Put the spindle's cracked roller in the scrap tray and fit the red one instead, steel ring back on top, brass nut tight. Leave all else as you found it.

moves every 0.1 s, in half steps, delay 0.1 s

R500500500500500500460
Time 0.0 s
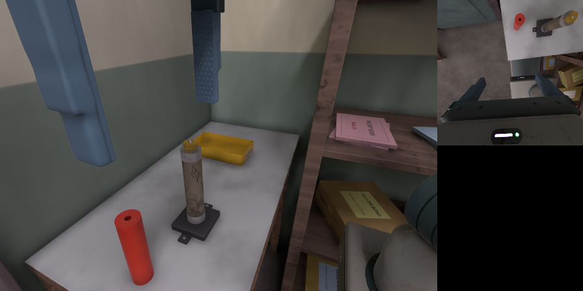C526 R493513289501600500544500590110e580457300

R499502510500510500460
R498506526500528500460
R496514551500558500472
R494522577500586500500
R492528597500606500500
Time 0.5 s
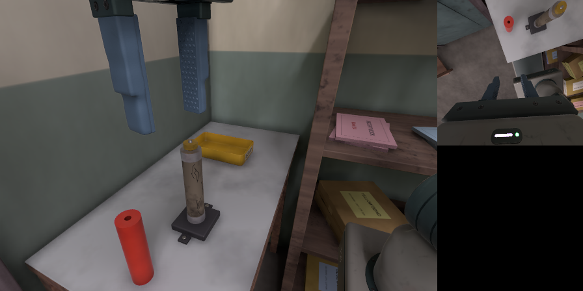C526 R493515295501600500567500574046e580457301

R492530602499614501500
R491532601500616500500
R492534599501616501500
R491536601501618501500
R492538599501618501500
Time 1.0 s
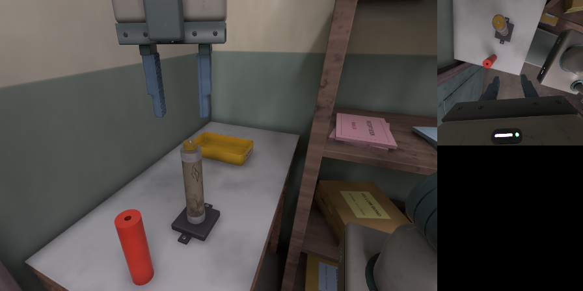C526 R490524323500600500596500474046e575457303

R492540599500616500500
R492544597500616500500
R492548594501616501500
R493552587501614501500
R494550568500596500500
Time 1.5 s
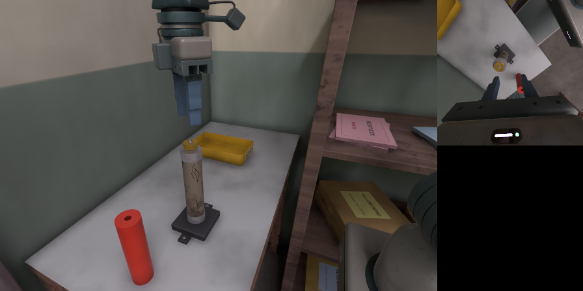C526 R488534345500600500537500407046e567458307

R499544543500570500500
R499528518501540501500
R500512506
hold
hold
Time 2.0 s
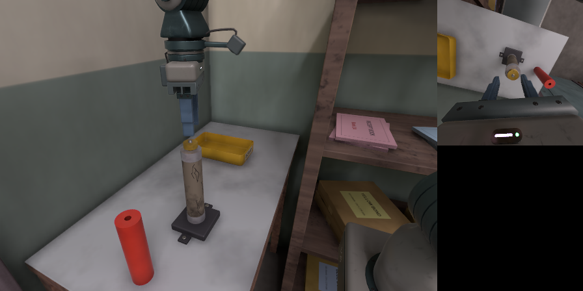C526 R488542353500600500494500400046e560460310

R497510494
R495524490500498500500
R494538489501496499500
R496544493
R497534497500498500500
R500520500
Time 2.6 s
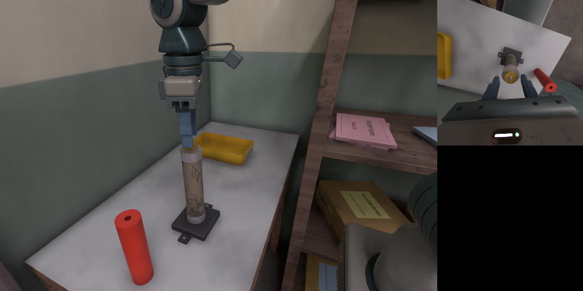C526 R487549351500600501496501400046e558460310

hold
hold
hold
R500500500500498500469
hold
R500500500500500500500
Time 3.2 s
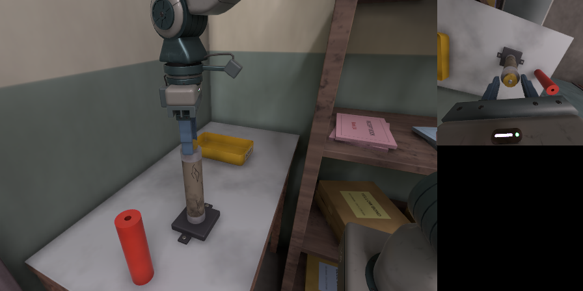C526 R487551351500600500497500400045e557460310

hold
hold
hold
R500500500500454500500
R500500500500406500500
R500500500500378497500
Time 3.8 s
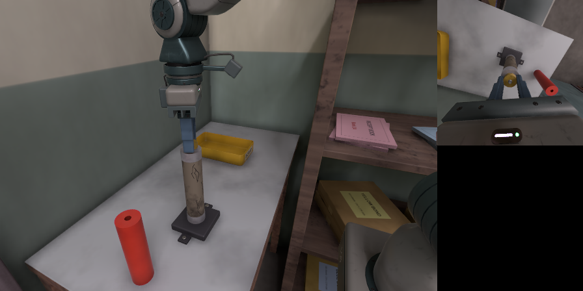C526 R487551351500600500517500401027e558460311

R500500500500376497500
R500500500500378497500
R500500500501378499500
R499500501501378499500
R499500501500378497500
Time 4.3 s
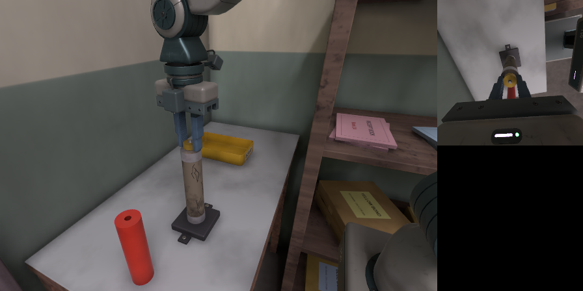C526 R487551351500600500594500467027e558460312

R499500501501378499500
R499500501501378499500
R499500501501376499500
R499500501501376499500
R499500501503378497500
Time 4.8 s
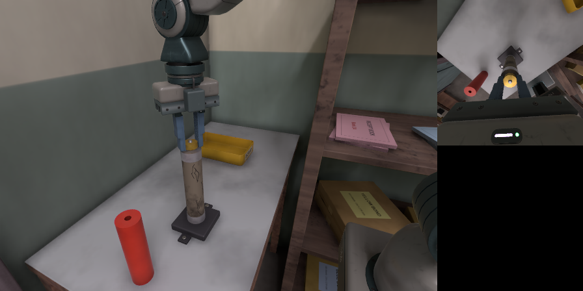C526 R487551351500600499574501567027e559460313

R499500501501378499500
R499500501501378499500
R499500501503378500500
R497500500503378500500
R497500500503378500500
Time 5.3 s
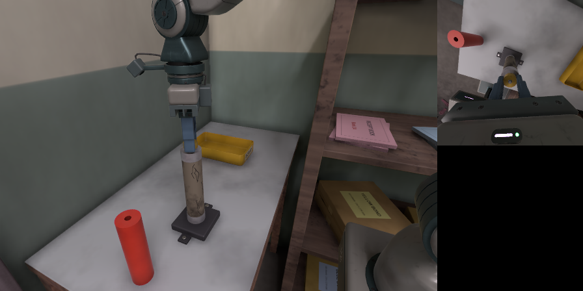C526 R487551351500600499478501597027e560460315

R497500500503376500500
R497498500503376500500
R497498500503378500500
R497498500503378500500
R499498499501378501500
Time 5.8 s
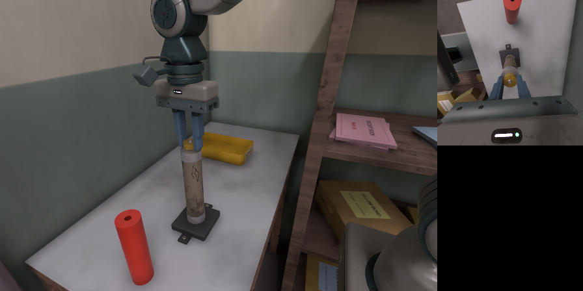C526 R487551351501600500407501537027e560460316

R499498499501378501500
R499498499500378500500
R499498499500384500511
R500498500501424501500
hold
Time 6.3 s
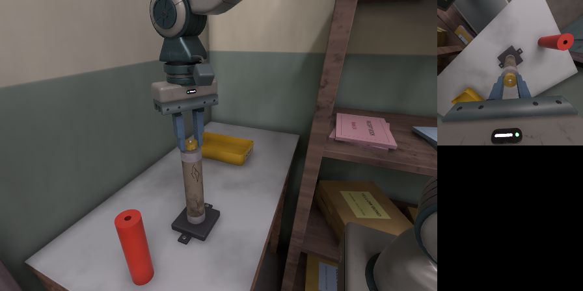C526 R487551351501600500422500438029e561460317

R500500500500494500500
R500502500500508500500
R500502500500550500500
R501500499500596500500
R500498500500622500500
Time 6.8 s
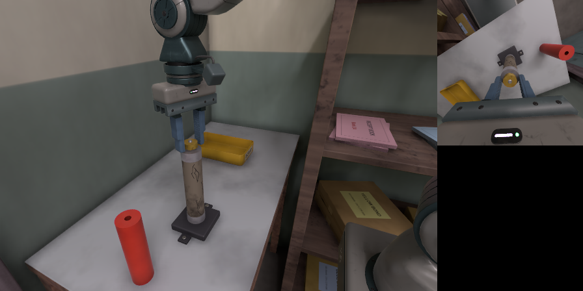C526 R487551351500600500417500444038e561460317

R500500500500628500500
R500500500499630501500
R500500500499630501500
R500500500500628500500
R500500500500628500500
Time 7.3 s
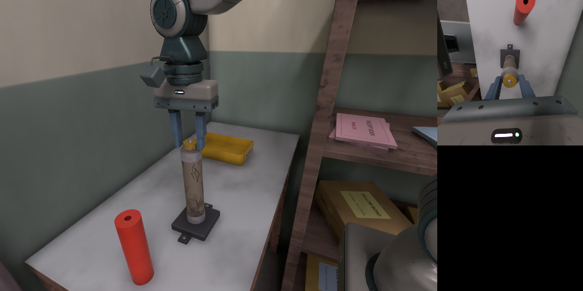C526 R487551351500600500414500550038e560460315

R500500500500628500500
R500500500501628501500
R500500500501628501500
R500500500500628500500
R501500501499628501500
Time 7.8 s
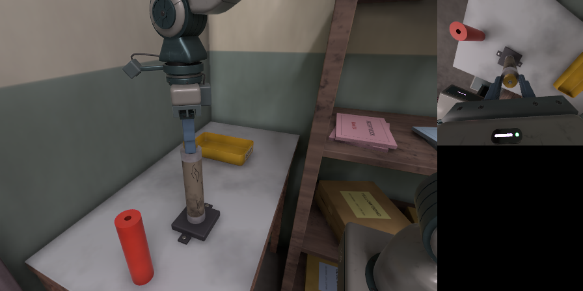C526 R487551351500600501507499600038e559460314

R500500500499628501500
R500500500500628500500
R500500500500628500500
R500500500501630501500
R500498500500628503500
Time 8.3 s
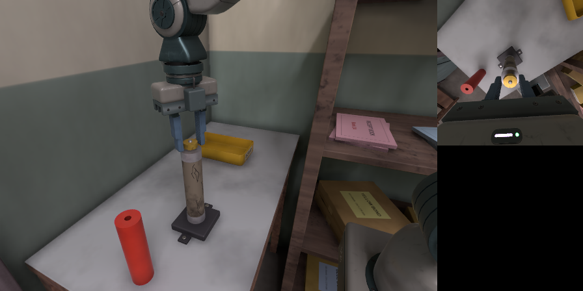C526 R487551351501600500588499547038e558460313

R500498500500628503500
R499500501499628501500
R500500500500628500500
R500500500500628500500
R500500500501628501500
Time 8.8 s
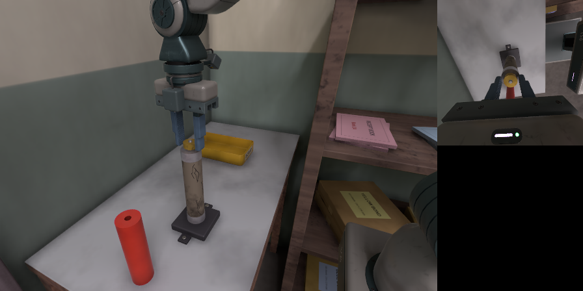C526 R487551351500600500581500441038e558460311

R500500500501620501479
R500500500500580500500
R500500500499534501500
hold
R500500500500492500500
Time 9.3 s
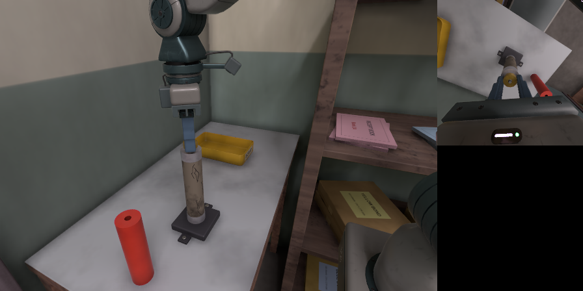C526 R487551351500600500514500401029e557460310

R500500500500450500500
R500500500500404500500
R500500500501376499500
R500500500500372497500
R500500500500372497500
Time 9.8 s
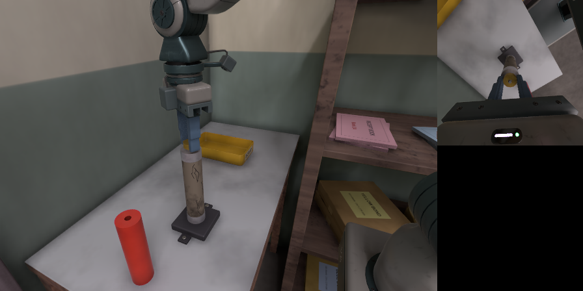C526 R487551351500600500563500423029e558460311

R499500501501372499500
R499500501499370499500
R499500501500370497500
R499500501501372499500
R499500501501372499500
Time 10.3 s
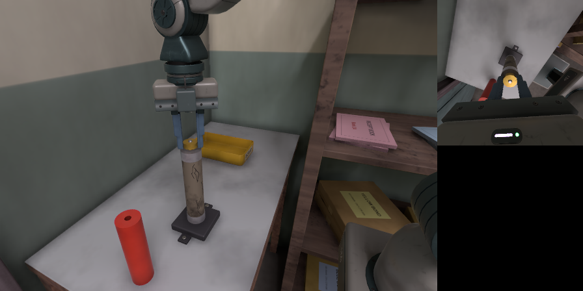C526 R487551351500600500594500534029e559460312

R499500501501372499500
R499500501501372499500
R499500501501372499500
R499500501501370499500
R497500500501370499500
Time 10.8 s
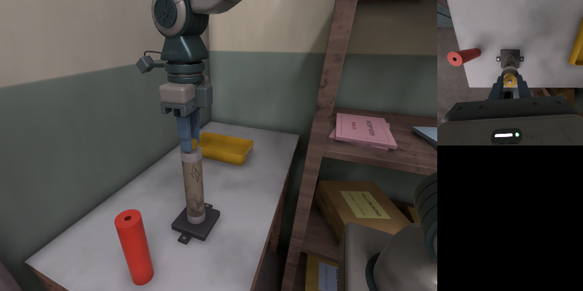C526 R487551351500600499511501599029e560460314

R497500500501372499500
R497500500503372500500
R497500500503372500500
R497500500503370500500
R497500500500370500500
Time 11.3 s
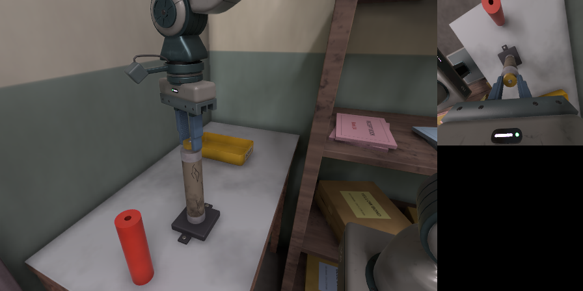C526 R487551351501600500415501553029e560460315

R499500499500372500500
R499500499500372500500
R499500499500372500500
R499500499500380500510
R500500500500420500509
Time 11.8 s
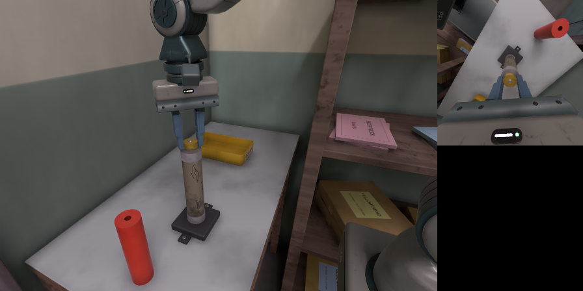C526 R487551351500600500410500456029e561460316

R500500500
hold
hold
hold
R500500500500550500500
R500500500500600500500
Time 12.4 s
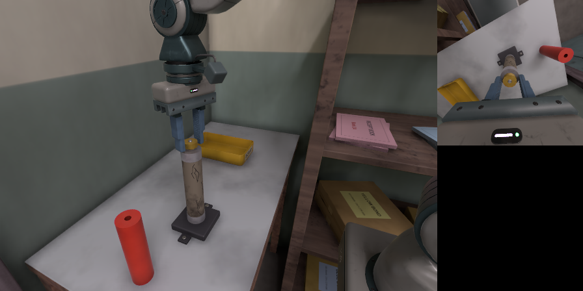C526 R487551351500600500429500429038e561460317

R500500500500626500500
R500500500500628500500
R500500500501628501500
R500500500501628501500
R500500500500628500500
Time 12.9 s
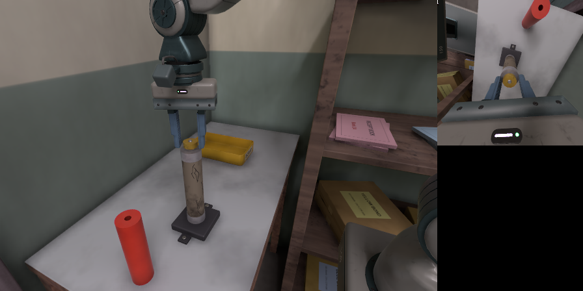C526 R487551351500600501404500530038e560460315

R500500500499628501500
R500500500499628501500
R501498499500628500500
R500500500500628500500
R499500501500628500500
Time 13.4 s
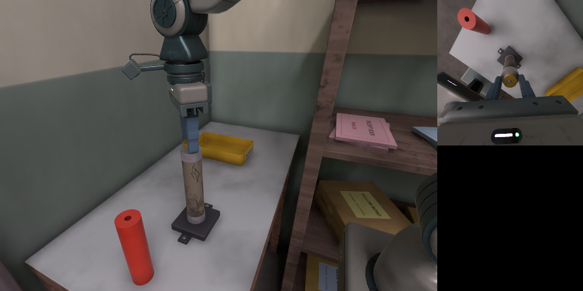C526 R487551351501600500485500599038e559460314

R501500501501628501500
R500500500501628501500
R500500500499630501500
R500500500499630501500
R500500500499628501500
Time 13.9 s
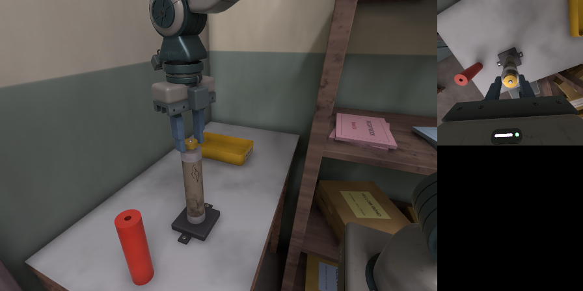C526 R487551351500600500583500556038e559460312

R501500499501628501500
R500500500501628501500
R500500500500628500500
R500500500499628501500
R500500500500628503500
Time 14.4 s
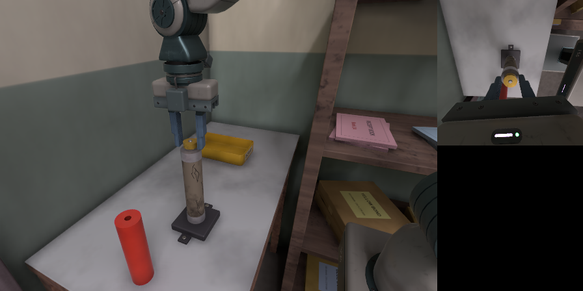C526 R487551351500600500592500461038e558460311

R500500500501628501500
R500500500500620500479
R500500500500578500500
R501498501500534500500
hold
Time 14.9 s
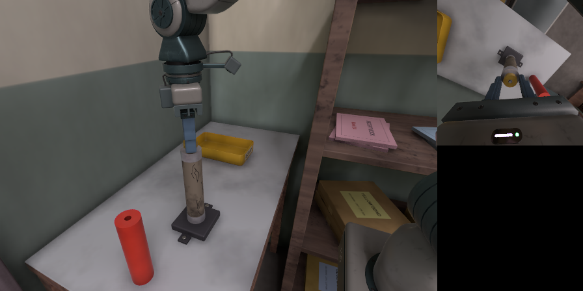C526 R487551351501600500515500401038e557460310

R500500500
hold
hold
hold
R500500500500490500500
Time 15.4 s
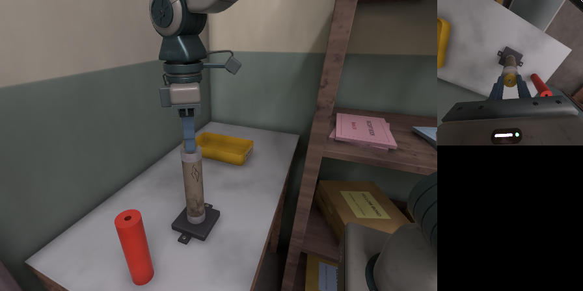C526 R487551351501600500514500401027e557460310

R500500500500450500500
R500500500500404500500
R500500500500378500500
R500500500500372500500
R500500500499372499500
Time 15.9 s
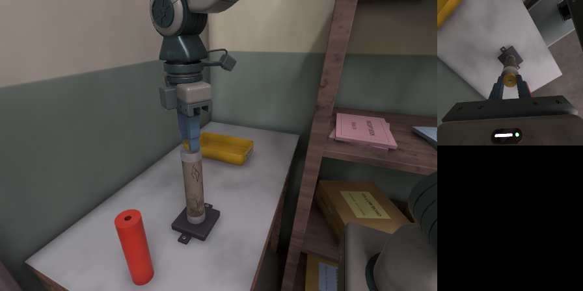C526 R487551351500600500572500430027e558460311

R499500501500372497500
R499500501501372499500
R499500501501372499500
R499500501501370499500
R499500501501370499500
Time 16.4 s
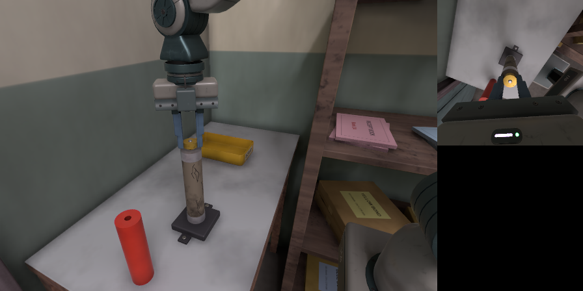C526 R487551351500600500594500534027e559460312

R499500501501372499500
R499500501503372497500
R499500501503372497500
R499500501501372499500
R499500501501372499500
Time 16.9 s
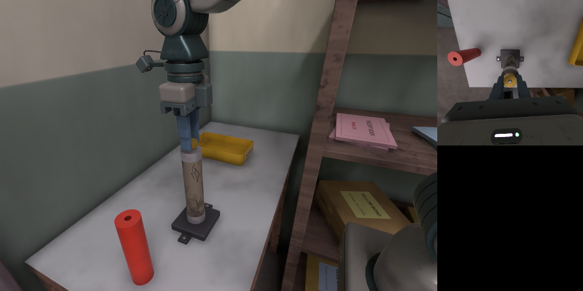C526 R487550351500600499511501599027e559460314

R499500501503370500500
R497500500503370500500
R497500500503372500500
R497500500503372500500
R497500500503372500500
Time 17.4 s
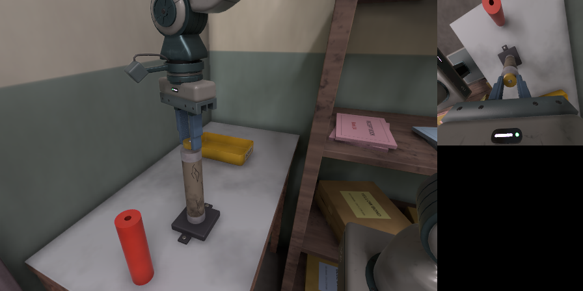C526 R487550351500600499415501553027e560460315

R497500500503372500500
R500500500501370501500
R500500500501370501500
R500500500501380499511
R500500500500422500500
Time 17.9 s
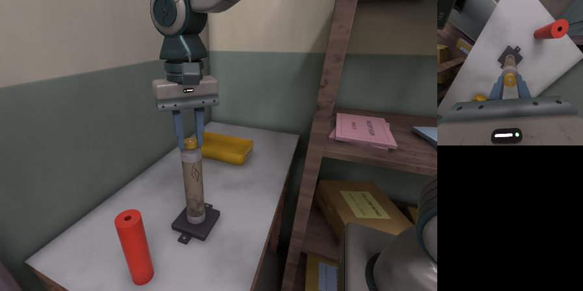C526 R487550351500600500416500446027e561460317

R500500500501468501500
R500500500501494501500
R499498499500508500500
R499500499500550500500
R500500500500596500500
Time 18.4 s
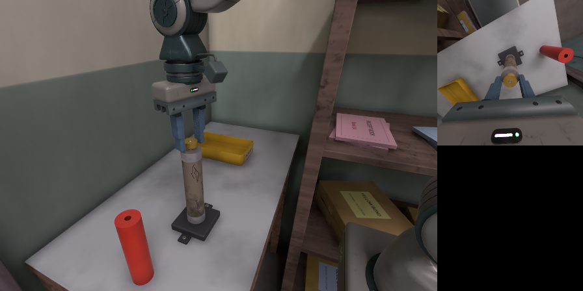C526 R487550351501600500428500431038e561460316

R500500500501622501500
R500500500500628503500
R501500501499630501500
R501500501499628501500
R499500501500628500500
